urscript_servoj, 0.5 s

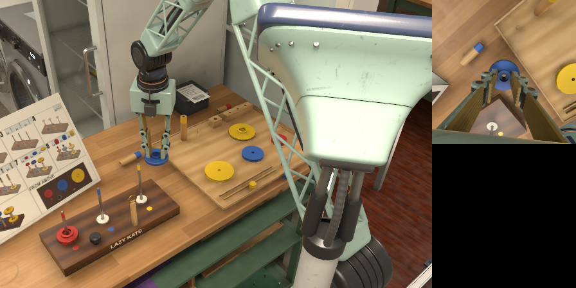R joints 0 31 109 0 39 44, 742 -4 88, 1 0 -100, -70 -72 0, 33. Torso joints 22. Base. Camera -236 603 1012, 59 -52 -62, -64 -77 4
servoj([0.0059, 0.5472, 1.9051, -0.0004, 0.6827, 0.7679])
rq_move(208)
set_torso([0.022])
set_base([0.000, 0.000, 0.0000])

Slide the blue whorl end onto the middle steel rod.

servoj([-0.0860, 0.4067, 1.8929, -0.0004, 0.8420, 0.8595])
rq_move(255)
